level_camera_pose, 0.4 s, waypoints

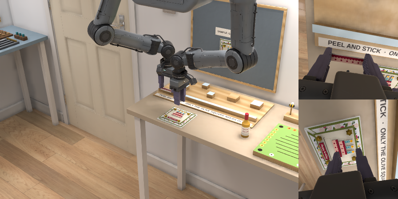R 109 888 1581, 0 100 0, 64 0 77, 31. L 58 897 1736, 0 100 0, 78 0 -62, 65. Base. Camera 963, -2 48 87, 100 4 0
R527722645500600500564500577031 L514724684500600500578500438065 B500500500

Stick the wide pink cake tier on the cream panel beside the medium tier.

R540709629500600500564500577094 L518726658500600500578500437063
